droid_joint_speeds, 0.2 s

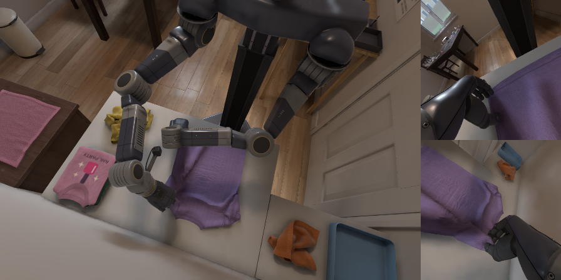R joints 21 73 -71 50 87 -81 -62, 597 -115 871, -1 -21 -98, 7 98 -21, 3, tips 17 40 123, 21 58 125, 4 57 125, -12 53 122, -27 55 109. L joints -22 60 -66 50 89 -92 -97, 318 -171 799, 0 0 -100, 96 29 0, 43, tips 15 -18 125, 21 -76 126, 4 -76 125, -12 -77 121, -27 -79 109. Torso joints 547. Base. Camera 657 34 1615, -41 -9 -91, -37 92 7

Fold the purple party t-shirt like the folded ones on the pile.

[0.00, 0.00, 0.00, -0.01, 0.00, 0.00, -0.01, 1.00, 0.000, 0.000, 0.000, 0.000, 0.000, 0.000, 0.000, 0.000, 0.000, 0.000, 0.000, 0.000, 0.000, 0.000, 0.000, -0.02, -0.03, 0.00, -0.06, -0.02, 0.03, -0.05, 0.55, 0.000, 0.000, 0.000, 0.000, 0.000, 0.000, 0.000, 0.000, 0.000, 0.000, 0.000, 0.000, 0.000, 0.000, 0.000, 0.000, 0.000, 0.000, 0.00]
